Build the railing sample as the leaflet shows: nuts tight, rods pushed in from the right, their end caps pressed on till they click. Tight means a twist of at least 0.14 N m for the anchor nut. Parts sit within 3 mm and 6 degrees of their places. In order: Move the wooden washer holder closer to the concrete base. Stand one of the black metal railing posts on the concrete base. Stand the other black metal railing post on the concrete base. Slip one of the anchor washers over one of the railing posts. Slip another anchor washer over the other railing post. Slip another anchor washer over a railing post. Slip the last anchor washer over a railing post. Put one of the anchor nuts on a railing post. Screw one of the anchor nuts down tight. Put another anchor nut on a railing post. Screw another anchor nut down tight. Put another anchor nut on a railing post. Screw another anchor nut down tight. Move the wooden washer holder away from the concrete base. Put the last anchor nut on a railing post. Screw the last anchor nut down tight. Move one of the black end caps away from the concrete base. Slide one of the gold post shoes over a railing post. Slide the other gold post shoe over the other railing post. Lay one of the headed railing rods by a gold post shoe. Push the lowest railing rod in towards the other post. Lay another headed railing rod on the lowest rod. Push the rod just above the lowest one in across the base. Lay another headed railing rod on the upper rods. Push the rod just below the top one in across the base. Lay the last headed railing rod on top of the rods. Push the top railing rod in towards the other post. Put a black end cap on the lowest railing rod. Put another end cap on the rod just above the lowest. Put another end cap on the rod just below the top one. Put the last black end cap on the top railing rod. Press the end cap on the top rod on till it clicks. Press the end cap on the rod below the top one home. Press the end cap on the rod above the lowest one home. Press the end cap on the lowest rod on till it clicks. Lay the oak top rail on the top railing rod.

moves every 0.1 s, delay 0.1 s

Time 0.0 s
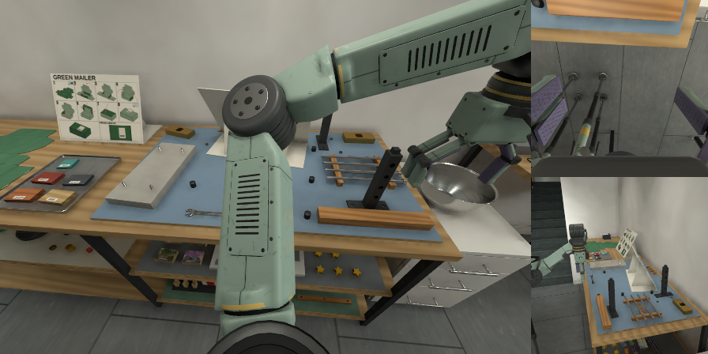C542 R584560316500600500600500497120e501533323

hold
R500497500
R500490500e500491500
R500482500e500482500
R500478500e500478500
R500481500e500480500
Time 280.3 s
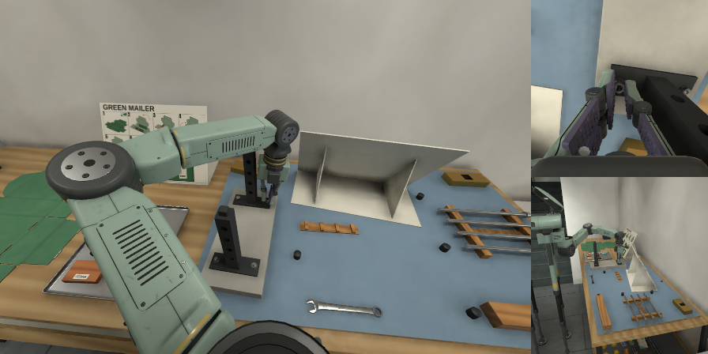C542 R505618362488599502401488498010e441550305

R500506500
R500503499
hold
hold
R500502499500500500510
R500502499500500500507
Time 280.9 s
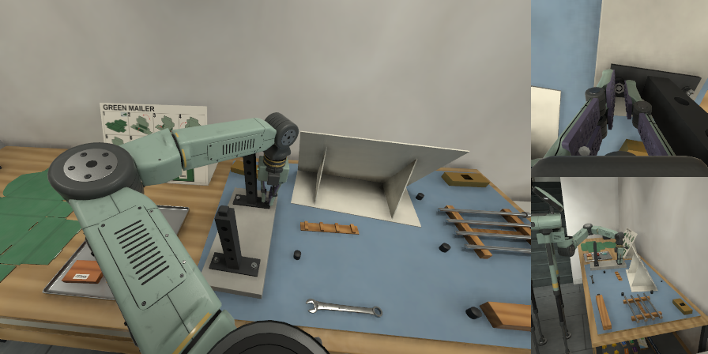C542 R504620362488599502401488498010e441551305

hold
hold
R500500501500500502500
R501501504500500505500
R501502504501500506500
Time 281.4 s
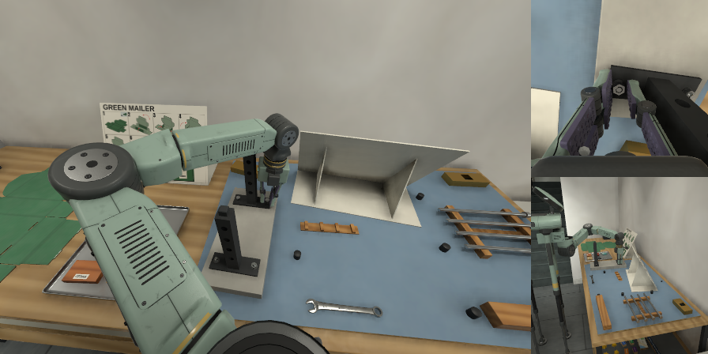C542 R504620362487599502401487498018e442551305

R501501502
hold
hold
hold
R500499501500500500495
R500499501499504500500
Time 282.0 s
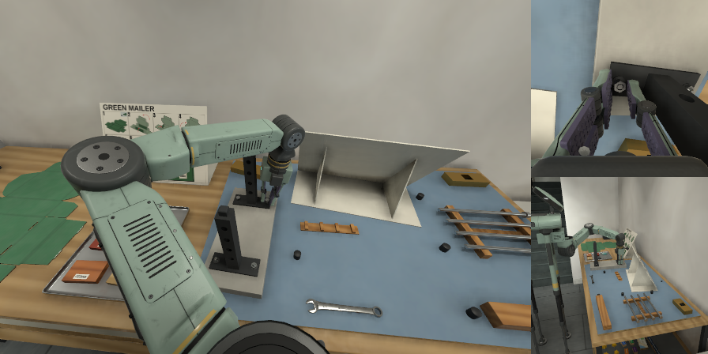C542 R505621363482598503402482498018e444549307

R501500500496521500500
R501500499493539501500
R501500499491548502497
R501500499491550502500
R501500499491550501496
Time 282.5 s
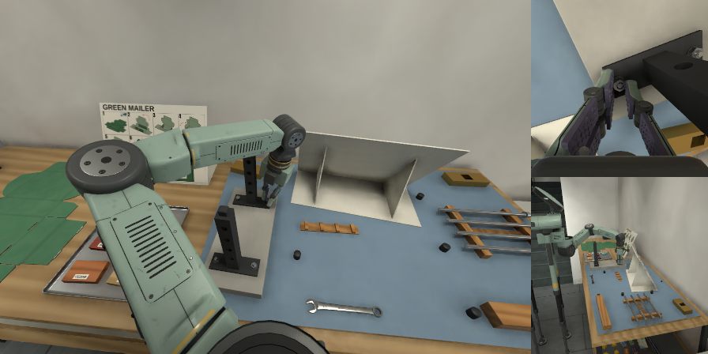C542 R505621363482598503413482547013e444551308

R501500498490551501509
R500500498491549502500
R500500498491550502500
R500500499491550502500
R500500499490550502500
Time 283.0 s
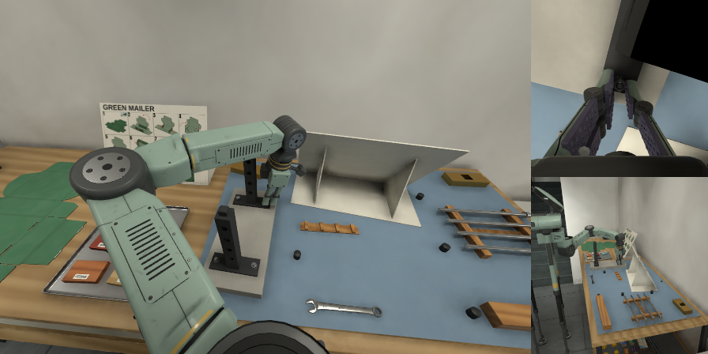C542 R506621362482598503498496600013e443555308

R499500499491549502500
R499500498491549501500
R499500499491549501500e497509500
R499500499490549502500
R498500499490550502500
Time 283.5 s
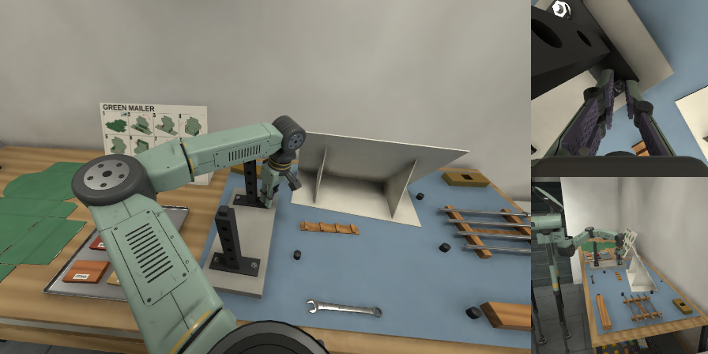C542 R505621362482598503579512560013e442558308

R498500499491551502500
R498500499491550502500
R498500500490549502500
R498500500490549502500
R498500500492546501500
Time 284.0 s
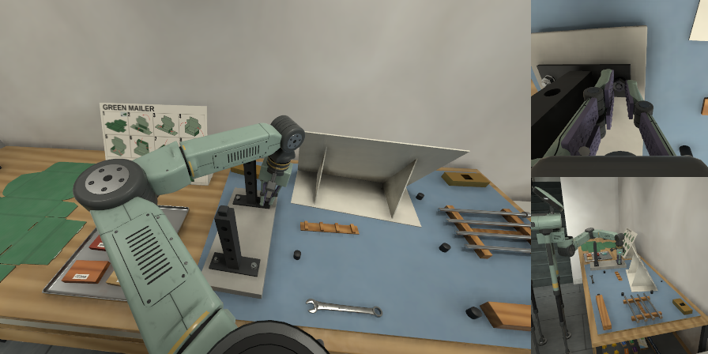C542 R504620361482598503593518468013e441561308

R499500500495528501500
R500500500499506500510
R500501500504479500504
R501501499508457499500
R503500499509447498500
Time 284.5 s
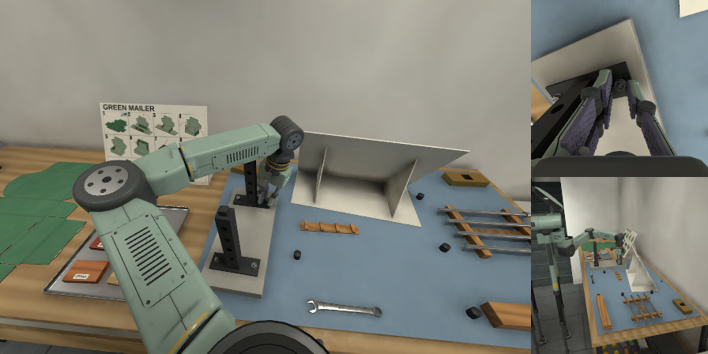C542 R504621361482598503589518458017e441561308

R502500500510446498500e502498501
R501500501510446499500
R502500501510446499500
R502500501510446498500
R502500501510446498500
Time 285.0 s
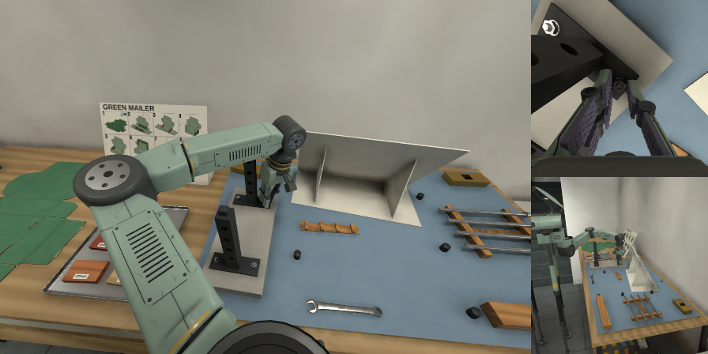C542 R505620361481598503586515548017e442559309

R501500502510447498500
R501500502510446498500
R500500502510445498500e501497500
R500500502510446499500
R499500502510446499500
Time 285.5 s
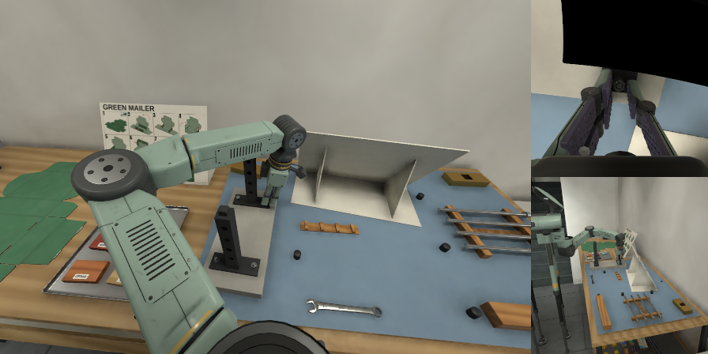C542 R506621363482598503492496600017e443556309

R499500502510446498500
R499500501510446498500
R499500501510447498500
R498499501510446499500
R498499501510445499500
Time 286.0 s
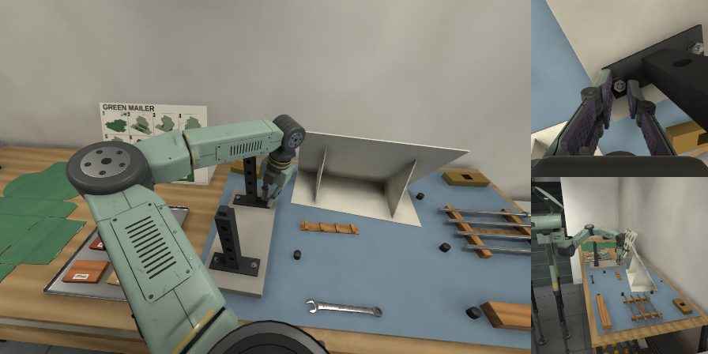C542 R505621363482598503411482542017e444552308

R499500500510446498500
R498500499510450498500e500494497
R498499500506469499500
hold
R500500500
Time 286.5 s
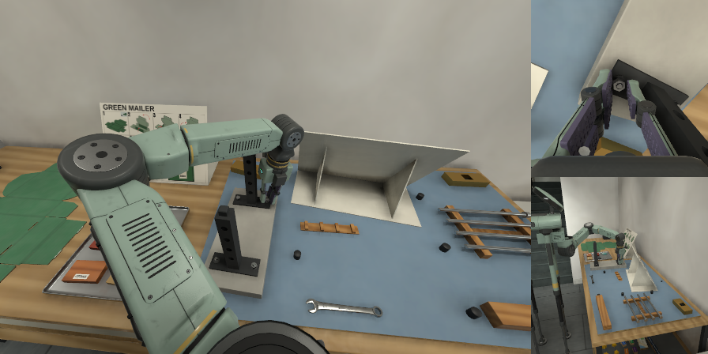C542 R504620363482598503408484464017e444548307

R500500499500500500495
R500500500
hold
R500500500500500500497
hold
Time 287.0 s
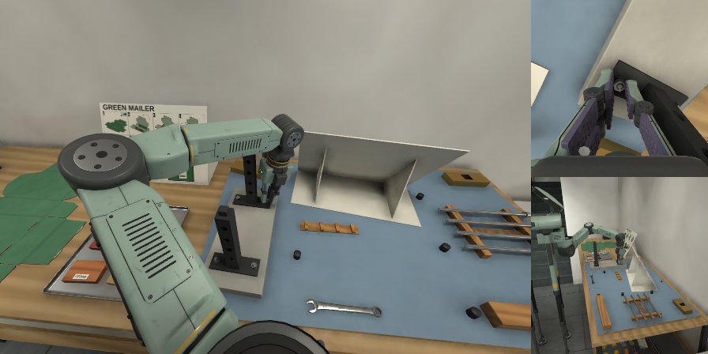C542 R504620363482598503408484463013e444548307

hold
R500500500499504501496
R500500500496523501509
R501500500492543501500
R501500500490553502500
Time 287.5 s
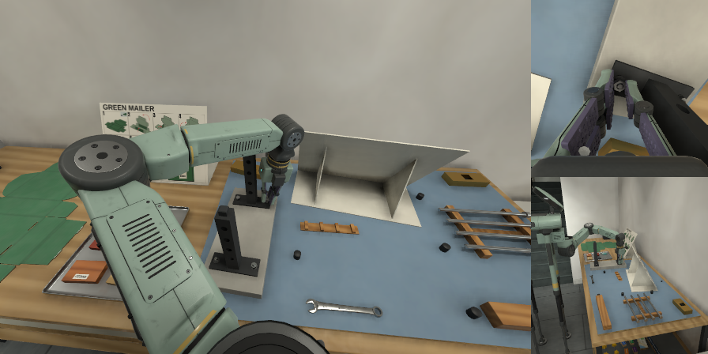C542 R505620363482598503402483487013e444548307

R502501500490555502500
R501501499490554502500
R501501499490553502500
R501500499490554502500
R501500499490554501500
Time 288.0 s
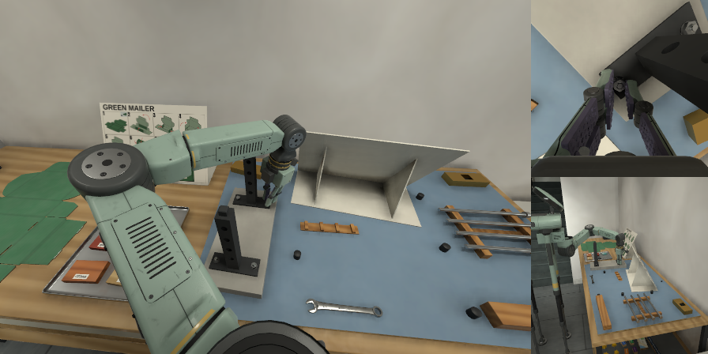C542 R505621363482598503432485572013e444553308

R500500498490554501500
R500500498490555502500
R500500498490555502500
R500501498490555502500
R499501498490554502500e498509501
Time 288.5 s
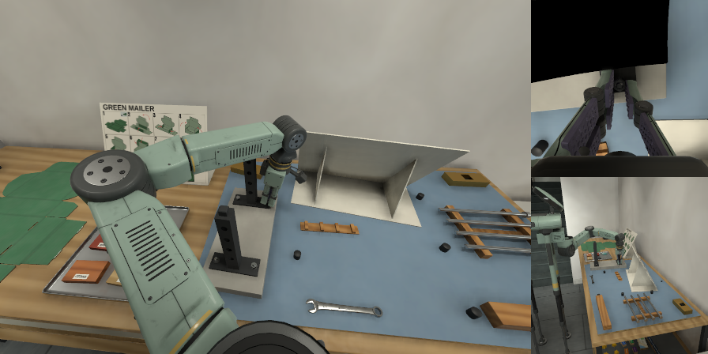C542 R506621362482598503539504592013e443556308

R499501499489553502500
R498500499489554502500
R498500499490554501500
R498500499490554501500
R498500500490554502500
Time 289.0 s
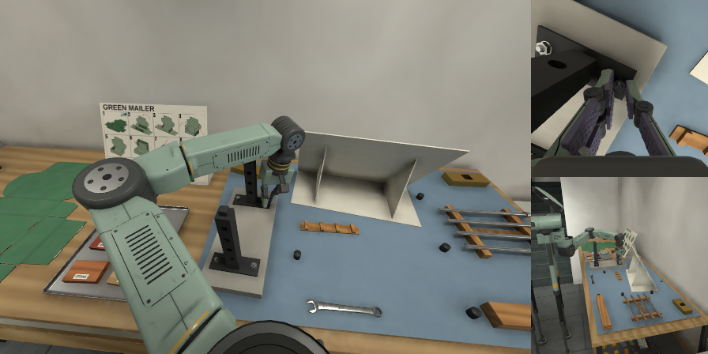C542 R505621361483598503598517513013e441560308

R498500500490554503500
R498500501491551502500
R499500501494532501500
R499501500498511501500
hold
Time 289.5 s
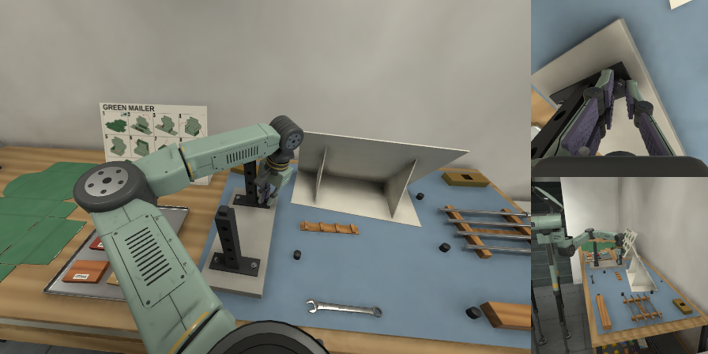C542 R504620362482598503577516439013e441562308

hold
R500501500504477499510
R501501499508454498504
R502501500510445498500e501499501
R502500500510445499500
